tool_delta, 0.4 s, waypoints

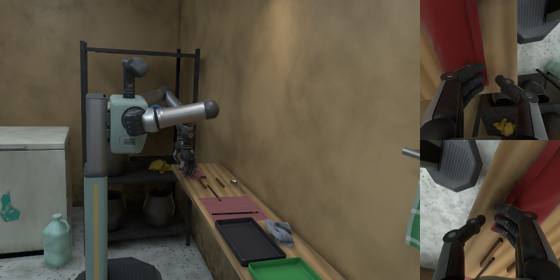R -92 662 1955, 3 100 1, 67 -3 74, 14, tips 0 -17 145, 23 15 147, 0 15 146, -23 16 147. L -135 661 2160, 4 100 1, -100 4 -4, 19, tips 0 19 145, 23 -18 147, 0 -18 147, -23 -18 146. Base. Camera 691, 1 23 97, 100 -6 0

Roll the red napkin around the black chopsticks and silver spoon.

R506491495504502492509t500495500i500505500m500506500r500505500 L504514495496501510511t500507500i500494500m500494500r500494500 B500500500
